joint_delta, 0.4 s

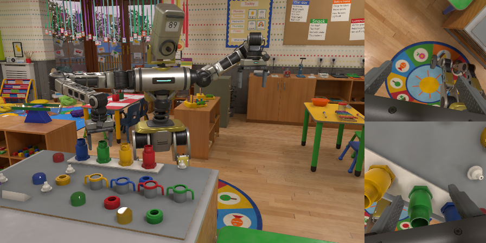R joints 101 73 -111 119 -89 86 27, 342 -323 124, -12 -4 -99, 30 -95 0, 78. L joints -1 118 21 105 123 -100 23, 337 386 370, 0 0 -100, 0 -100 0, 110. Torso joints 419. Base. Camera 1593 -222 571, -94 20 -27, 21 98 0

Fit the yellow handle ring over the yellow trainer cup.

R453381516288512432405500
